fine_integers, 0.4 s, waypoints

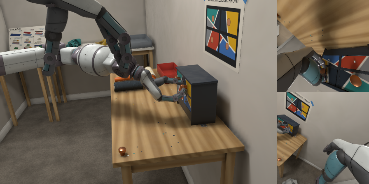R 687 -249 414, 0 0 -100, 100 0 0, 119, tips 21 -14 152, 30 130 154, 6 130 155. L 996 216 155, 100 1 0, -1 64 77, 16, tips 22 -39 153, 34 -76 154, 9 -76 154. Base. Camera 749 -716 536, 7 92 -38, 99 -10 -7
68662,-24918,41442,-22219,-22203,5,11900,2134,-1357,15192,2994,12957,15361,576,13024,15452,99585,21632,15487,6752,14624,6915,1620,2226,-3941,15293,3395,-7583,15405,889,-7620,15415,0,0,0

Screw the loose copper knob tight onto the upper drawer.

68715,-24931,41395,-22210,-22203,5,11900,2125,-1353,15192,2996,12954,15362,572,13023,15453,99660,21476,15470,5556,14954,5753,1863,2226,-3841,15293,3337,-7790,15434,843,-7747,15431,1,-4,-5
